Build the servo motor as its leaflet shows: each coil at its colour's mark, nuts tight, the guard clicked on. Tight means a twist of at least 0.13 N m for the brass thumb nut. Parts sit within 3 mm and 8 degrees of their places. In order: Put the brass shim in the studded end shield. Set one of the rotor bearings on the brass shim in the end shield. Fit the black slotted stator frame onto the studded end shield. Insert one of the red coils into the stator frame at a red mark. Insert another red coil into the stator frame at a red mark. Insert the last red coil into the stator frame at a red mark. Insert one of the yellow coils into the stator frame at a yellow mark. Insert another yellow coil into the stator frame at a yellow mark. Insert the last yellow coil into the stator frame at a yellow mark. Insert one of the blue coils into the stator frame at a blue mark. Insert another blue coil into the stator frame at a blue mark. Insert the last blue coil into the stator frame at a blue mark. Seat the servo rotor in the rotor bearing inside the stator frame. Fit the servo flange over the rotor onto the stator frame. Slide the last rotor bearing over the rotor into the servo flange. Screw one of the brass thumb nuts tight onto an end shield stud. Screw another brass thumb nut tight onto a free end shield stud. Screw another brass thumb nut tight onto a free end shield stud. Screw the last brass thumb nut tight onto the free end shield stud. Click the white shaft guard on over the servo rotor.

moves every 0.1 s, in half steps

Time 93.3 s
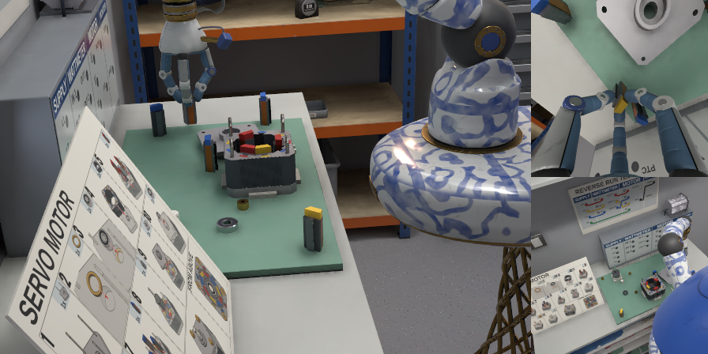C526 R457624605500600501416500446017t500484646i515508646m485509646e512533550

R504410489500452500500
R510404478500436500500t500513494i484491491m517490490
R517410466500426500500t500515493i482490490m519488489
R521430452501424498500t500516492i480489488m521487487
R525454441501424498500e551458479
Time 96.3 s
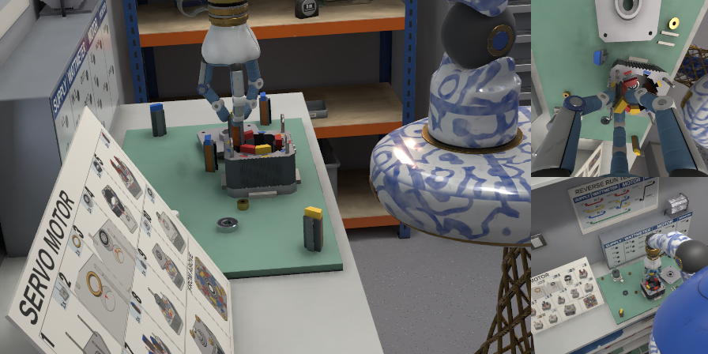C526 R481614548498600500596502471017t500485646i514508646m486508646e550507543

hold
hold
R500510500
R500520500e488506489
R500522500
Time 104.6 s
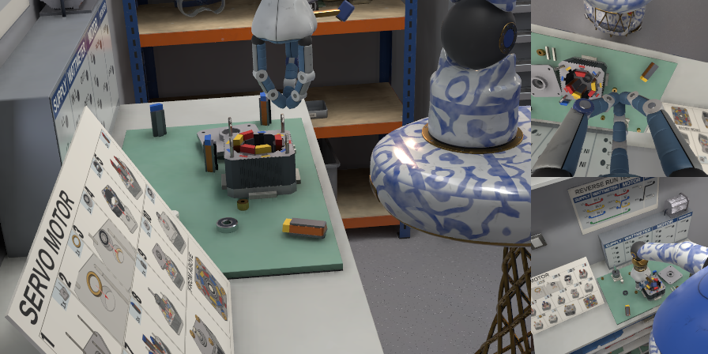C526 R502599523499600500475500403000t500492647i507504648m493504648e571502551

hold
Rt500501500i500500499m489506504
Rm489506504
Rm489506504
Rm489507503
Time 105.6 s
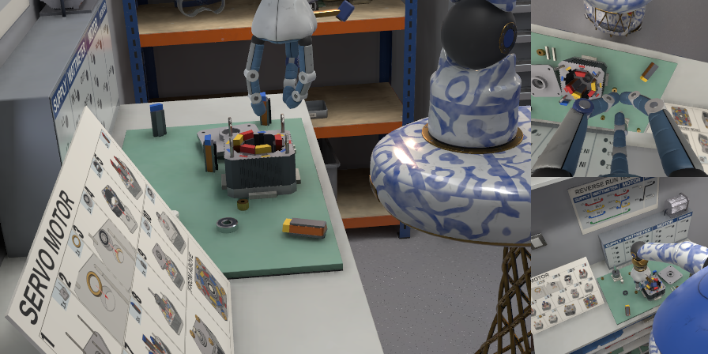C526 R502599523499600500475500403022t500492647i508504647m465520655e571502551

Rm492504499
Rm492504499
Rm492505499
Rm496503498
Rm492505499
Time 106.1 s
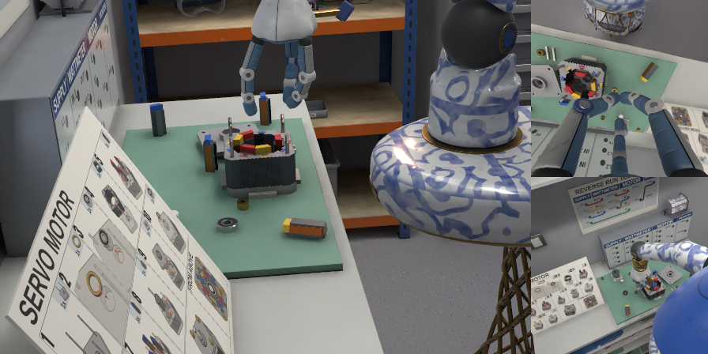C526 R502599523499600500475500403031t500492647i508504647m454527653e571502551

Rm491505498
Rm490505498
Rm492504498
Rm492504498
Rm492505497
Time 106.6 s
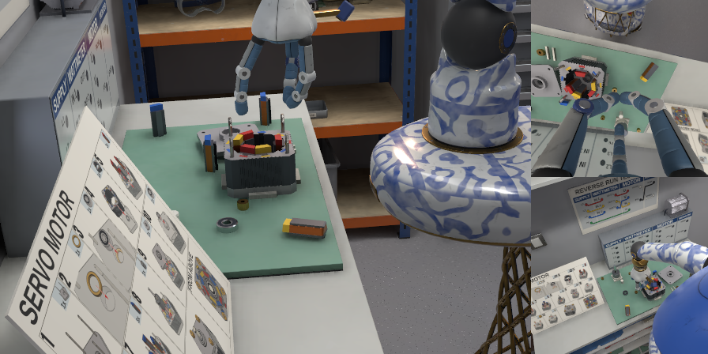C526 R502599523499600500475500403041t500492647i508504647m441534651e571502551

Rm493504497
Rm494504497
Rm494503498
Rm496502498
hold
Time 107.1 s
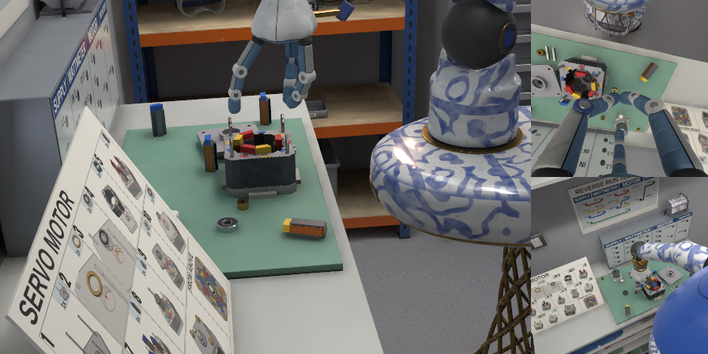C526 R502599523499600500475500403047t500492647i508504647m433538648e571502551

Rm499501499
hold
hold
hold
R502500501
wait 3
R501488498
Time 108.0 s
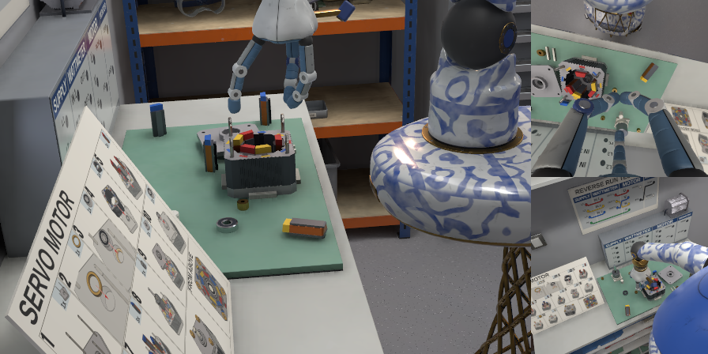C526 R502599523499600500475500403047t500492647i508504647m432539647e571502551

R501478494500502500500
R507482476505504499500
R513490457508508498500
R518496437514514496500
R523500428517518494500
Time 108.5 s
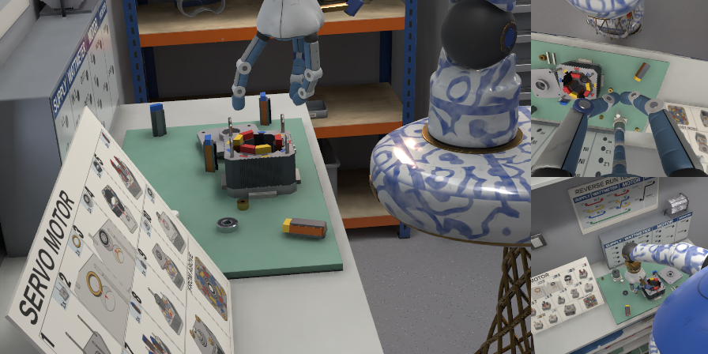C526 R505595514500600506469506405047t500492647i508504647m432539647e570503548

R522502425521518496500
R522502430521520496500
R521504440520518498500
R516512449518516497500
R511530460520518498500
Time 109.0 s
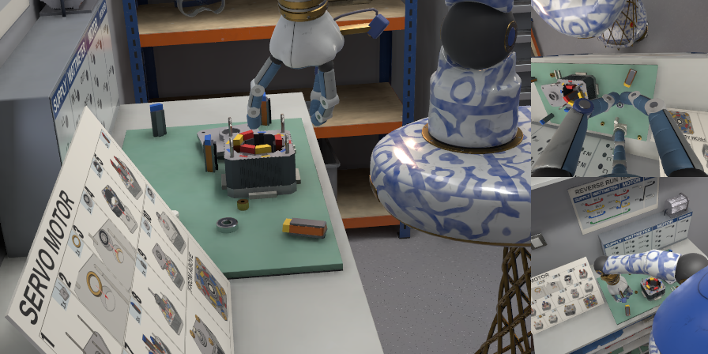C526 R510596498505597523455523414048t500492647i508504647m432539647e562506533

R509546468522520499500
R507558476521518500500
R505564484521518500500
R502570489522518501500
R501572491524518502500
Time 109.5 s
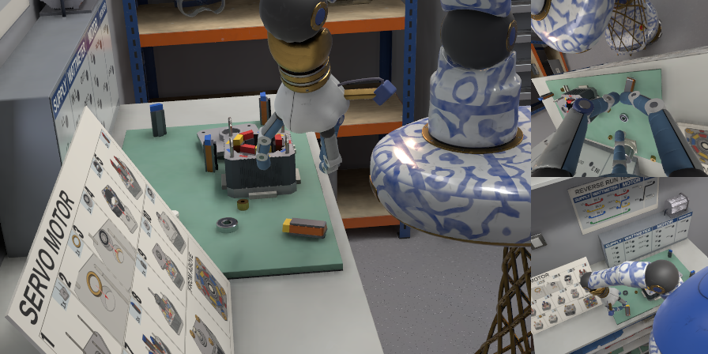C526 R512612492512590542440541431048t500492647i508504647m432539647e553514516

R501576494521516503500e476548430
R501576494519514504500
R502564497514510504500
R500544500508506502500
R499522502
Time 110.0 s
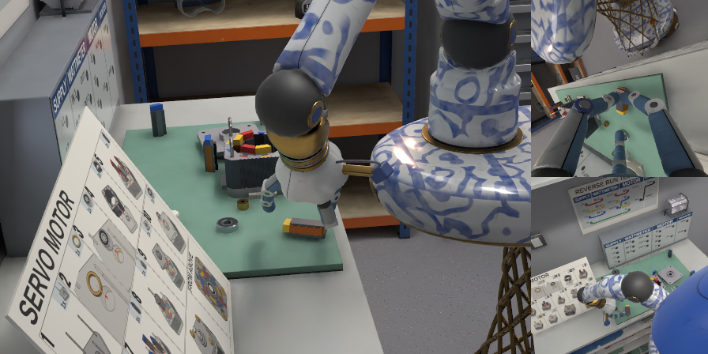C526 R512629491516582554432549446048t500492647i508504647m432539647e547526501

hold
R500500500
hold
R502502501
R503510506
R505520512
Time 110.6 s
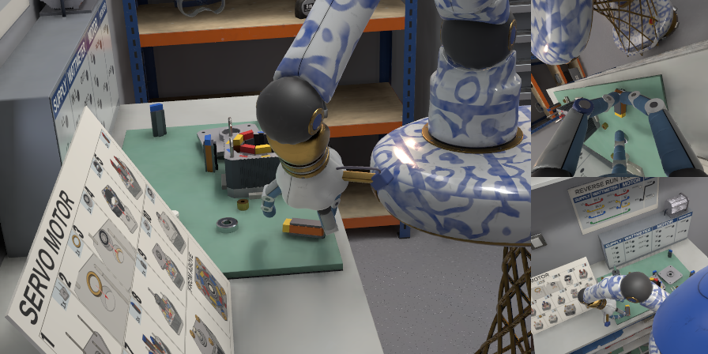C526 R513631491516582554432549446048t500492647i508504647m432539647e546526501

R504524516
R504526516
R506524517
R505520515
R504512509
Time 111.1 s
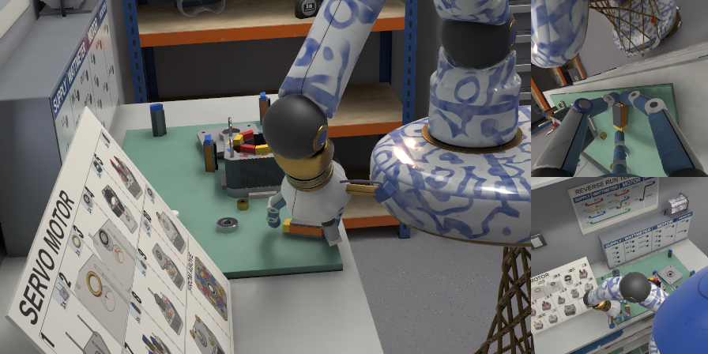C526 R514638495516582554432549446048t500492647i508504647m432539647e545528500

R501504503
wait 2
Rt500504500i496498500m504497500
hold
Rm504498500
Rm504498500
Rm504498500
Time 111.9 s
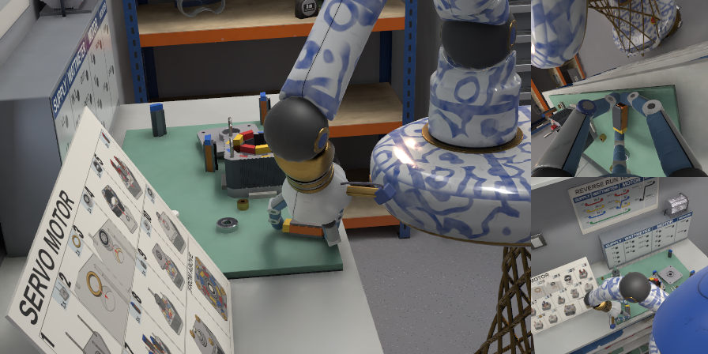C526 R514638496516582554432549446042t500494648i506505648m437536647e545528500

Rt500504498i496497498m501500500
Rt500506497i493495496m504498502
Rt500509495i489493493m508495502
Rt500514492i483489488m516490502
Rt500512494i485489490m514492502
Rt500513493i483488488m517491502
Rt500515491i480486485m520489502
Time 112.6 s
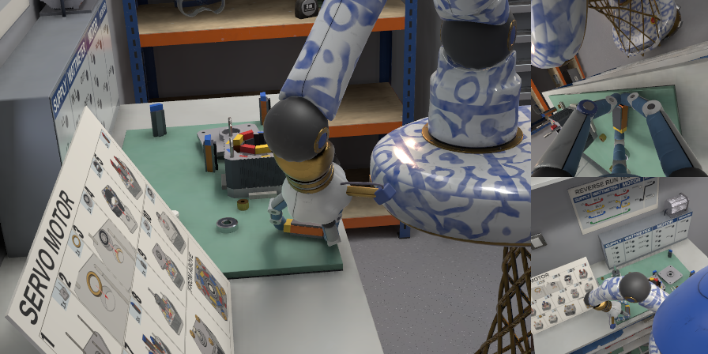C526 R514638496516582554432549446038t500496647i505505648m440534647e545528500

Rt500516490i479486484m521488502
hold
hold
hold
R500492500
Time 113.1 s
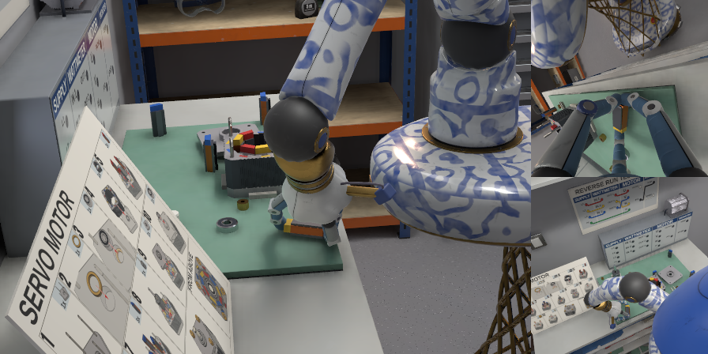C526 R514638496516582554432549446037t500497646i505505648m440534647e545528500

R500484500
R499478502
R499478502
R500478500502502501500t500516490i478485483m523487502
R500480500t500518488i476483480m526485501
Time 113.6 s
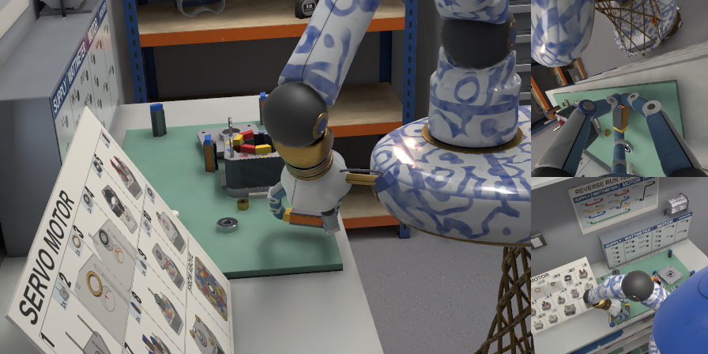C526 R514634496516582554431549446037t500497646i505506648m440534647e546525502

Rt500520487i474482478m530483501
R500496500t500521486i473482476m531482500
hold
hold
hold
